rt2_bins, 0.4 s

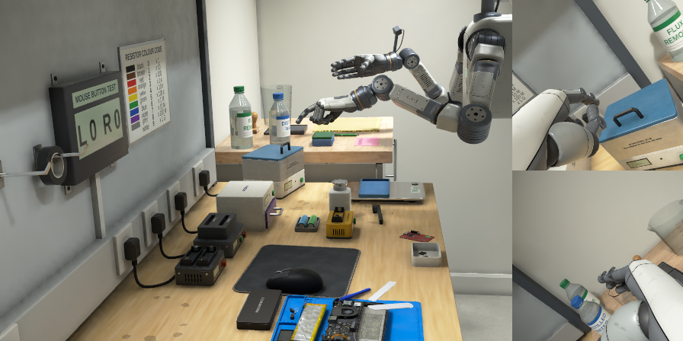R 462 -92 326, 56 81 -15, 82 -57 1, 96, tips 15 -12 123, 21 106 124, 4 106 125, -13 107 122, -28 104 102. L 525 285 186, 47 1 -88, -88 -3 -47, 0, tips 33 -78 94, 29 -110 121, 5 -41 64, -10 -38 59, -22 -37 55. Camera 310 2195 563, 20 -95 -24, -98 -19 -5

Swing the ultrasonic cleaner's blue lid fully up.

0 128 128 128 128 128 128 0 128 128 128 128 128 128 128 128 128 128 128 128 128 128 128 135 126 104 129 123 126 255 128 128 128 128 128 128 128 128 128 128 128 128 128 128 128
